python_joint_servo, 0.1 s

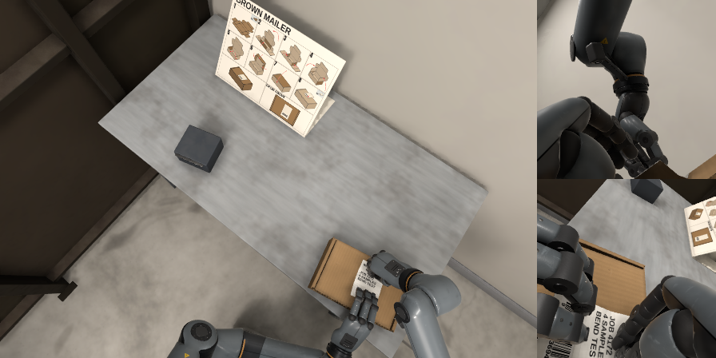R joints 47 44 -40 93 74 -75 -20, 617 -129 896, -7 -13 -99, 44 89 -14, 0, tips 15 40 123, 24 50 125, 6 50 124, -13 51 121. L joints 37 11 -79 81 -68 -82 105, 542 -123 920, 92 -1 -40, -40 1 -92, 25, tips 17 -24 123, 25 -65 125, 6 -65 125, -14 -66 121. Torso joints 628. Base. Camera 461 142 1827, 29 12 -95, 43 -90 1
right.servo_j([0.828, 0.769, -0.691, 1.619, 1.284, -1.312, -0.346])
right.gripper.move(0.000)
right.move_thumb(0.015, 0.040, 0.123)
right.move_index(0.024, 0.050, 0.125)
right.move_middle(0.006, 0.050, 0.124)
right.move_ring(-0.013, 0.051, 0.121)
left.servo_j([0.643, 0.195, -1.378, 1.413, -1.182, -1.428, 1.832])
left.gripper.move(0.025)
left.move_thumb(0.017, -0.024, 0.123)
left.move_index(0.025, -0.065, 0.125)
left.move_middle(0.006, -0.065, 0.125)
left.move_ring(-0.014, -0.066, 0.121)
torso.move(0.628)
base.move(0.000, 0.000, 0.000)

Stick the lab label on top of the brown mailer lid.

right.servo_j([0.827, 0.767, -0.693, 1.616, 1.282, -1.309, -0.348])
right.move_thumb(0.016, 0.042, 0.122)
right.move_index(0.024, 0.050, 0.124)
left.servo_j([0.643, 0.195, -1.378, 1.412, -1.182, -1.427, 1.833])
left.move_thumb(0.017, -0.024, 0.124)
left.move_ring(-0.014, -0.065, 0.121)
base.move(0.000, 0.000, 0.001)
